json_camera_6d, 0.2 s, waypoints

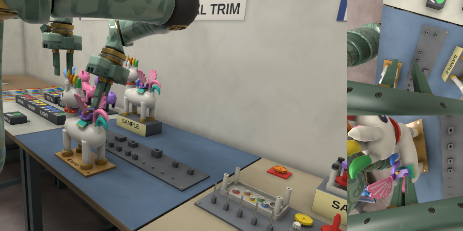R -212 -34 743, -31 95 -2, 60 21 77, 3. L -368 -147 886, -9 96 25, 67 -13 73, 30. Base. Camera 355, 8 -96 -25
{"right": {"position": [-0.212, -0.034, 0.743], "rotation": [-0.735, -0.222, 0.641, 0.605, 0.213, 0.767], "gripper": 0.003}, "left": {"position": [-0.368, -0.147, 0.886], "rotation": [-0.734, -0.234, 0.637, 0.673, -0.132, 0.728], "gripper": 0.030}, "base": [0.000, 0.000, 0.000]}

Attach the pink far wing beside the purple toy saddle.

{"right": {"position": [-0.212, -0.030, 0.743], "rotation": [-0.735, -0.221, 0.641, 0.604, 0.214, 0.767], "gripper": 0.000}, "left": {"position": [-0.368, -0.147, 0.886], "rotation": [-0.734, -0.234, 0.637, 0.673, -0.132, 0.727], "gripper": 0.030}, "base": [0.000, 0.000, 0.000]}
